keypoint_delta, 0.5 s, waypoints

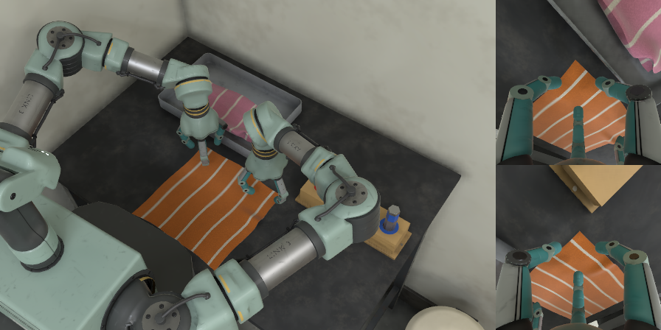R -11 1112 732, 0 100 0, -40 0 -92, 60, tips 0 -38 146, 33 19 147, -33 19 147. L -168 1110 856, 0 100 0, 81 0 59, 60, tips 0 38 146, 33 -19 147, -33 -19 147. Base. Camera 1153, -4 81 58, 100 5 0

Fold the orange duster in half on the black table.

R496508498502500504498500496i500500500m500501500 L498508500500500500500500500t500500500i500499500m499500500 B500500500
